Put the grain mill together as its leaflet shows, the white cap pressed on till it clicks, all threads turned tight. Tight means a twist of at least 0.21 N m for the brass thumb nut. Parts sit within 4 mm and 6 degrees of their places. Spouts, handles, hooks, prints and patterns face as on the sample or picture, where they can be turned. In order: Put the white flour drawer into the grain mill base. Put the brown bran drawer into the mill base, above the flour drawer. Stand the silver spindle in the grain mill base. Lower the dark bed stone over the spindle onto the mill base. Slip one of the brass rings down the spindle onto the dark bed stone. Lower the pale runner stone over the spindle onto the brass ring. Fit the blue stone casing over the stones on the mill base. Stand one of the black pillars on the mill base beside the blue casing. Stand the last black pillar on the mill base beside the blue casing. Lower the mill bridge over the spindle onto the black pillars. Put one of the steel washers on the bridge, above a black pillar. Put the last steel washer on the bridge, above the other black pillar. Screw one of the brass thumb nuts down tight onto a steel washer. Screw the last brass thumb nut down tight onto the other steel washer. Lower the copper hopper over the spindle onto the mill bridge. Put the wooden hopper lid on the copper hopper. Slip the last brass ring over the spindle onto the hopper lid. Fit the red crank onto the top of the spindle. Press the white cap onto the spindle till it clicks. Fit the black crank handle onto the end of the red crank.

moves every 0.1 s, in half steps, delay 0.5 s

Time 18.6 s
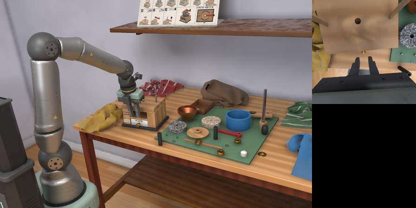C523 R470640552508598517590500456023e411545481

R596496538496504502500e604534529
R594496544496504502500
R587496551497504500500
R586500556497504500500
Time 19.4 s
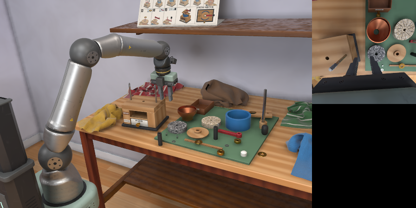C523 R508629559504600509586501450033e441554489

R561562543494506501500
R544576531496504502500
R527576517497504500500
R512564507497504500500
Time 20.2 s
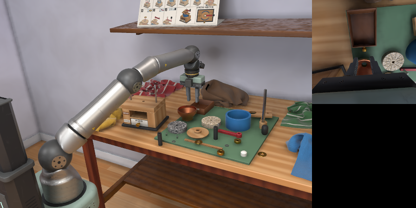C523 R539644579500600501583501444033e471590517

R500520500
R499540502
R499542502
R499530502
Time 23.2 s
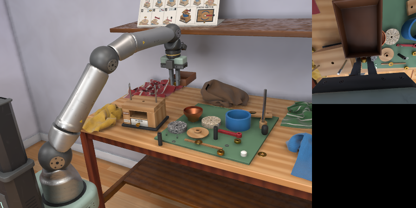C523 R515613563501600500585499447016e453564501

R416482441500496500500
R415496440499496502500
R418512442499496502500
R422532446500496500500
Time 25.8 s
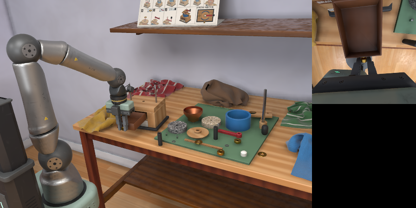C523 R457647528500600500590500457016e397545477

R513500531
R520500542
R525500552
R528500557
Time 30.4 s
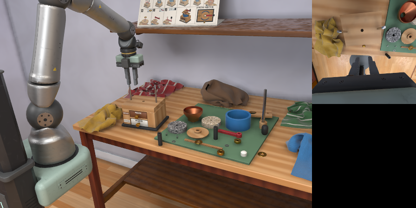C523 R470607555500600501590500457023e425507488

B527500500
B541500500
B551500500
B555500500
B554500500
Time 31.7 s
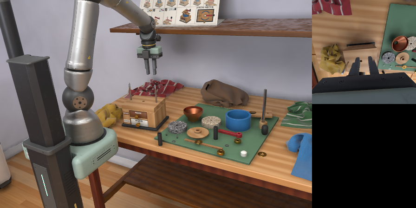C523 R492606588500600500590500457023e446507519

R504498498500502500500
R520494491501510498500
R541488482503518497500
R568490471504520495500
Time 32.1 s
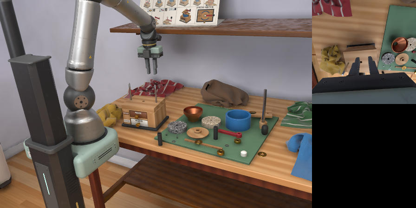C523 R492606589500600500590500457023e447507521

R590496460504520495500
R598502454503518497500
R597502455503514497500
R598504457503516497500
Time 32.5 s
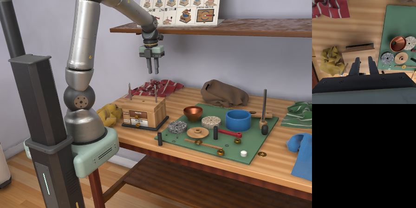C523 R495605587501600501588500453023e447507521

R598506457503518497500
R597506455504520495500
R597506455504520495500
R599506455504520495500e553524489
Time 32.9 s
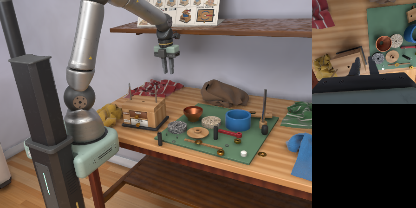C523 R514605578504600503580499441023e452508519

R598506457502520494500e554528488
R597504455502522494500
R597504455504520495500
R598506457503520497500
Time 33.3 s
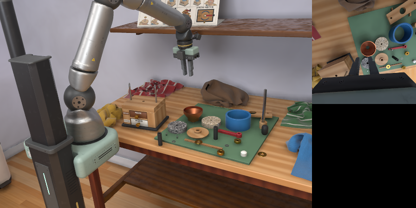C523 R536606568507600505571499430023e462512518

R597506455503520497500
R597506455504520495500
R598506454502520494500
R597506458502518494500
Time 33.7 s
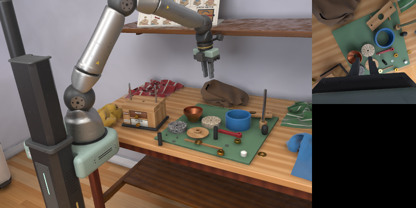C523 R557607558511599506559498419023e474518516

R597508458503514497500
R598510454503516497500
R595512457504518495500
R571514468504518495500
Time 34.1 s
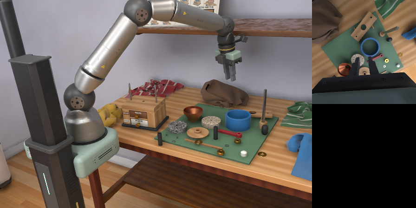C523 R579608548514599506546499411023e486527515

R545518480502518494500
R522510492501512496500
hold
hold
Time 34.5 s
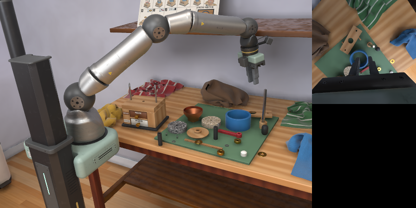C523 R600610538517598506534500406023e501542515

hold
hold
R500520500
R500540500500502500500
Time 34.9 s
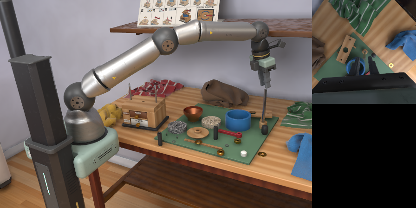C523 R609613534520598506524501403023e508554515

R501548498
R500544500
R498536499
R498524499
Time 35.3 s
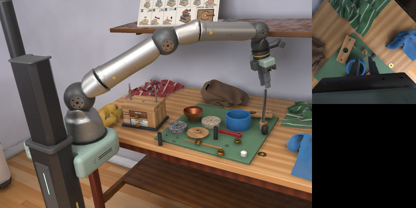C523 R609613534520598506524501403023e508554515

R500512500
R500504500
hold
R500500500500500500477
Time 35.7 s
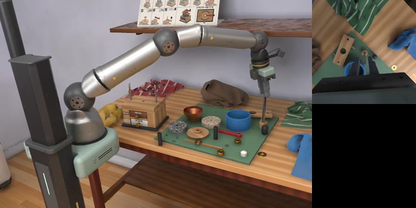C523 R609623534520598505524501403023e509555515

hold
hold
hold
hold
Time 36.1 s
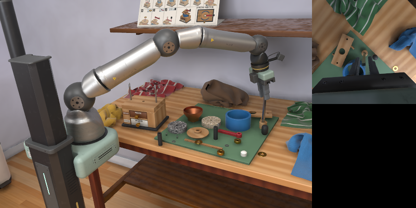C523 R609626534520598505524501403023e509556514

hold
R500466500
R499432502
R493406505498490499500
R481406510500480500500
R451424525500478500500e461432488
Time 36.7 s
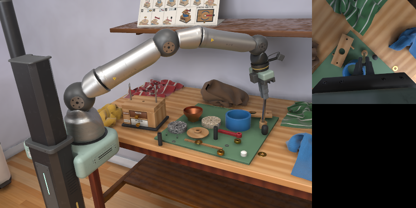C523 R609626534520598505524500403008e509556515

R421450539500478500500
R405468549500482500500
R404480550500486500500
R403486552502486501500
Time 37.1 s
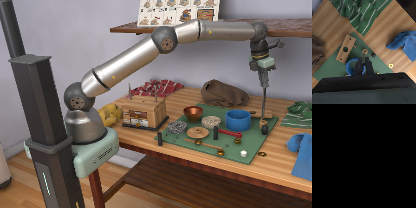C523 R608611535520598506529500404008e507553515

R401490551502484501500
R401490551499482502500
R402490549499482502500
R402490549502482501500
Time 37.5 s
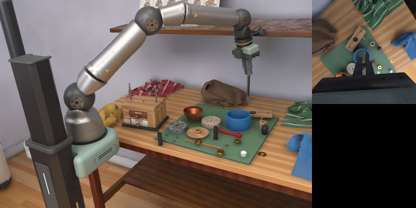C523 R591601544519598509542500409008e495535513

R402488549502484501500
R401488551499484502500
R401490551499482502500
R401490545500482500500
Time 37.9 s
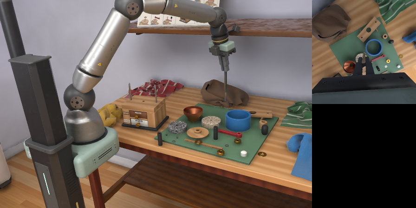C523 R569598555518598511554500416008e479521514

R400488539500484500500
R398488532500484500500
R395490527502482501500
R391490519502482501500
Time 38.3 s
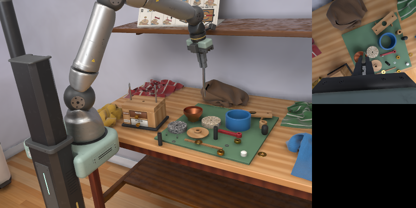C523 R547596567516598513564500423008e465513515

R390490510499482502500
R391490500499482502500
R391492493500482500500
R391498488500482500500
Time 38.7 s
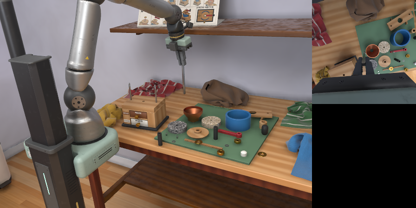C523 R525594575514598516573500432008e449507516

R396508487499482502500e406504485
R422524490499482502500
R450538495500484500500
R477528497502490501500
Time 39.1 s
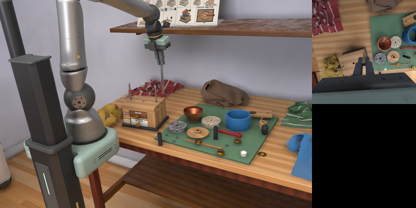C523 R501592577512598518582500443008e431503513

hold
hold
hold
hold
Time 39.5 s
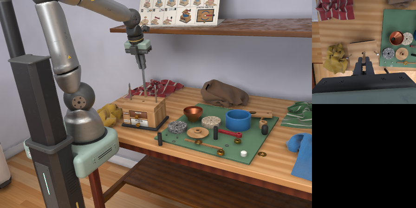C523 R481596575510598519589500455008e412504510

R500502500498500499500
R499504502
R499508502498498499500
R500510500
R501510498
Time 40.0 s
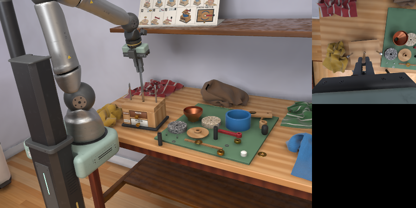C523 R479598574508598520590501457008e411504509

R501510498
R500510500
R500510500
R500510500
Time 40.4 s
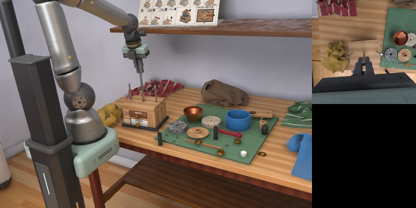C523 R479600574509598519591499458008e411504510

R500510500
R500508500
R500504500
hold
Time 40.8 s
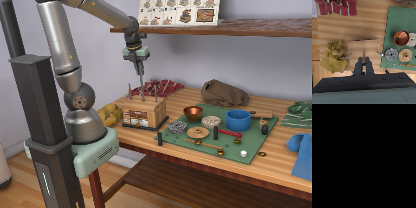C523 R479602574509598519591500458008e413504510

R500500500
hold
R500500500500500500510
R500500500500500500507
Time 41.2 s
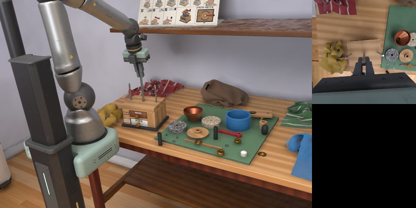C523 R479604574509598519591499458008e414504510

hold
hold
hold
hold
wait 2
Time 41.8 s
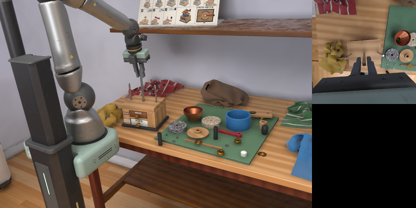C523 R479604574509598519591499458015e415504510

R500468500
R501436498499502502500
R501422496496510505500
R509432492492518509500
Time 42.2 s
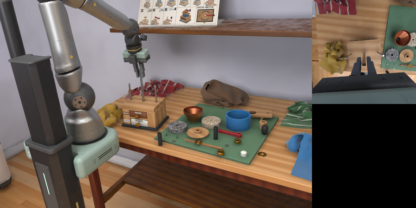C523 R479604574509598519591499458015e415504510

R530466476489524514500
R553506461487528515500
R571534452489526514500
R575548447490524512500
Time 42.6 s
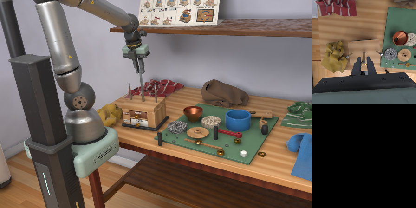C523 R479597574509598518590500457015e411504509

R575558447490524512500
R570564449489526514500
R565570453489528514500
R558576458487528515540
